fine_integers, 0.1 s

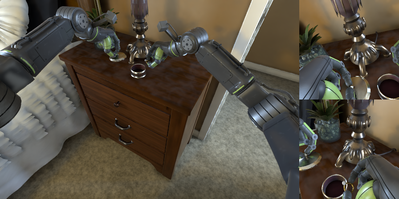R 654 -146 800, 9 60 -79, 99 -12 3, 8, tips 18 30 107, 18 62 108, 6 45 65, -10 42 58, -22 41 52. L 703 -30 829, -2 -29 -96, -94 33 -8, 0, tips 19 -36 105, 21 -54 108, 6 -45 62, -10 -44 55, -22 -42 50. Camera 101 -20 1178, 67 -16 -72, -24 -97 0
65429,-14628,79992,-19653,-17640,-6939,828,1785,2993,10675,1823,6185,10773,617,4458,6466,-1037,4179,5793,-2172,4133,5243,70327,-3026,82850,16897,-24042,3441,0,1879,-3630,10544,2099,-5433,10844,644,-4481,6214,-1020,-4374,5527,-2182,-4232,5045

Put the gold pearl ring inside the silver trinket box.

66493,-12115,79436,-19496,-17063,-7573,0,1736,3157,10521,1899,5698,10554,618,4466,6468,-1053,4195,5783,-2120,4083,5260,70316,-3041,82845,16896,-24039,3444,0,2111,-5032,9645,2074,-4223,10103,641,-4479,6223,-1042,-4323,5478,-2133,-4227,5079
